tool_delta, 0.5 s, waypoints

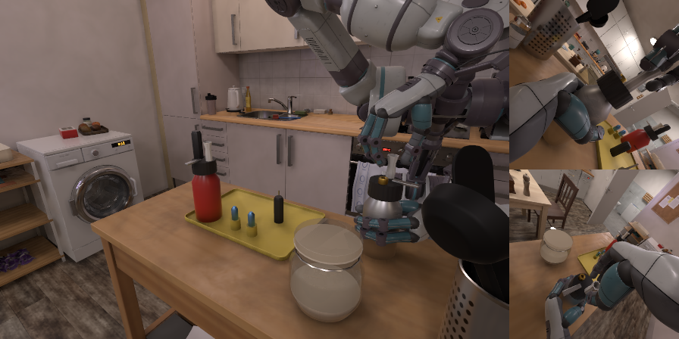R 283 185 556, 0 100 1, -100 0 8, 33, tips 21 30 153, 30 83 154, 6 84 154. L 237 327 556, -93 8 36, 36 -1 93, 44, tips 22 -22 152, 30 -89 154, 6 -82 153. Base. Camera 409, -1 34 94, 100 3 0

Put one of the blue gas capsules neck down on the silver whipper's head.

R495548469500500459504t500499501i500504500m500502500 L498499501500500500485t499486499i499510498m500500500 B499499500
